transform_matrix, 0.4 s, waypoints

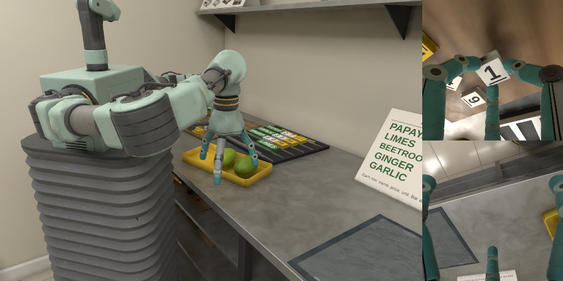R 440 -110 188, 0 0 -100, 0 100 0, 142, tips 0 -82 147, 71 41 147, -71 41 147. L 243 711 51, 0 0 -100, 63 78 0, 36, tips 0 24 146, 23 -12 146, -24 -14 147. Base. Camera 589 -797 523, -24 90 -36, 97 26 0
right matrix: -1.000 0.001 -0.002 0.440 0.001 1.000 0.000 -0.110 0.002 0.000 -1.000 0.188; gripper: 0.142; thumb: 0.000 -0.082 0.147; index: 0.071 0.041 0.147; middle: -0.071 0.041 0.147
left matrix: -0.781 0.625 0.000 0.243 0.625 0.781 0.002 0.711 0.002 0.001 -1.000 0.051; gripper: 0.036; thumb: 0.000 0.024 0.146; index: 0.023 -0.012 0.146; middle: -0.024 -0.014 0.147
base: 0.000 0.000 0.000

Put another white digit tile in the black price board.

right matrix: -1.000 0.002 -0.001 0.440 0.002 1.000 -0.001 -0.110 0.001 -0.001 -1.000 0.188
left matrix: -0.389 0.921 -0.001 0.319 0.921 0.389 0.002 0.658 0.002 0.000 -1.000 0.085; gripper: 0.021; thumb: 0.000 0.018 0.143; index: 0.013 -0.010 0.143; middle: -0.011 -0.007 0.142
